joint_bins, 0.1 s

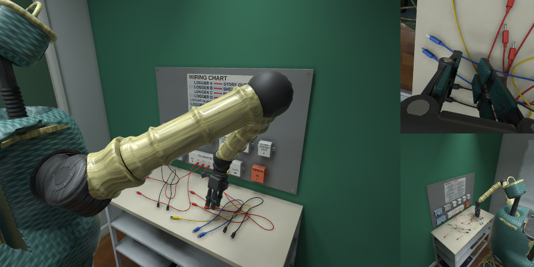R joints 129 45 21 118 -64 -45 -45, 590 -304 104, -14 14 -98, 99 -7 -15, 29. Torso joints 709. Camera -180 -747 766, 79 52 -34, 54 -84 -2

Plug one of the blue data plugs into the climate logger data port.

128 129 129 133 121 126 106 66 128
